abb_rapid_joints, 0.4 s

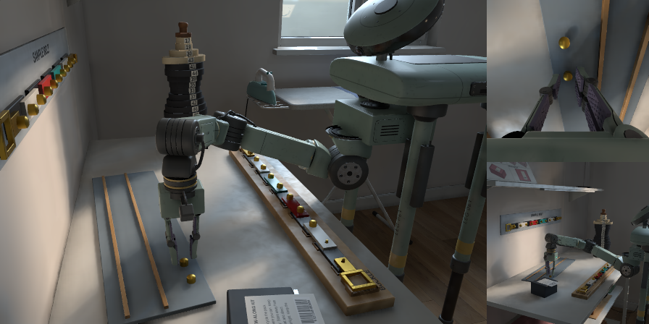R joints 16 107 -79 80 -75 103 -23, 730 246 42, 0 0 -100, 100 0 0, 27. Torso joints 448. Base. Camera 809 947 514, -26 -89 -37, -96 27 2
MoveAbsJ [16.2,106.7,-78.9,80.3,-74.9,103.3,-22.6], vmax, fine, tool0;
g_MoveTo 26.8;
Set_torso [447.8];
Set_base [0.0,0.0,0.0];

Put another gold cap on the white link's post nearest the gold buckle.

MoveAbsJ [16.7,105.7,-79.6,81.5,-75.6,102.2,-22.2], vmax, fine, tool0;
Set_base [-0.1,0.0,0.0];
